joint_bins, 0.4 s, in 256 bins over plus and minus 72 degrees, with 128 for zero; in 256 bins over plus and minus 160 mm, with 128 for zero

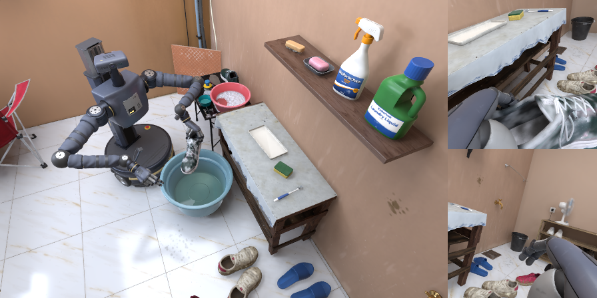R joints 81 77 -102 122 -5 -44 121, 579 -304 595, 61 28 -74, 79 -32 52, 70, tips 15 4 124, 23 89 125, 6 89 125, -10 40 66, -22 39 59. L joints 77 42 -85 121 37 -75 113, 539 70 566, 16 -44 -88, -94 -35 0, 67, tips 15 -8 125, 20 -90 127, 4 -90 126, -13 -89 122, -27 -87 110. Torso joints 285. Base. Camera 1352 -811 1847, -36 55 -76, 84 54 -1

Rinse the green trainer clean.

128 128 128 128 128 128 128 186 128 128 128 128 128 128 128 128 128 128 128 128 128 128 128 124 126 126 125 124 129 127 138 128 128 128 128 128 128 128 128 128 128 128 128 128 128 128 128 128 128 128
